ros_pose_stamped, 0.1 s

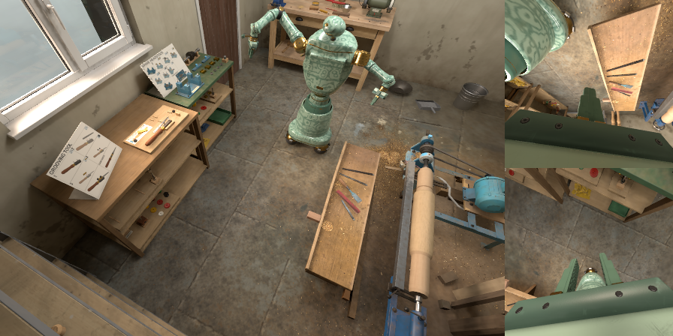R 278 -606 1042, 12 -17 -98, -81 -59 1, 39. L 67 456 747, 45 -25 -86, 51 86 1, 0. Base. Camera 2035 234 2059, -55 -26 -80, -42 91 0
right_pose: {position: {x: 0.2782, y: -0.6062, z: 1.0421}, orientation: {x: 0.887, y: -0.449, z: 0.091, w: 0.051}}
right_gripper: {position: 0.0389}
left_pose: {position: {x: 0.0666, y: 0.4555, z: 0.7474}, orientation: {x: 0.256, y: 0.929, z: -0.065, w: 0.258}}
left_gripper: {position: 0.0000}
base: {forward: 0.0000, left: 0.0000, turn_left: 0.000}

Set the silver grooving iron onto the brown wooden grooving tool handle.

right_pose: {position: {x: 0.2789, y: -0.6060, z: 1.0419}, orientation: {x: 0.887, y: -0.449, z: 0.091, w: 0.051}}
left_pose: {position: {x: 0.0670, y: 0.4557, z: 0.7473}, orientation: {x: 0.256, y: 0.929, z: -0.065, w: 0.258}}
base: {forward: 0.0362, left: -0.0060, turn_left: -0.018}
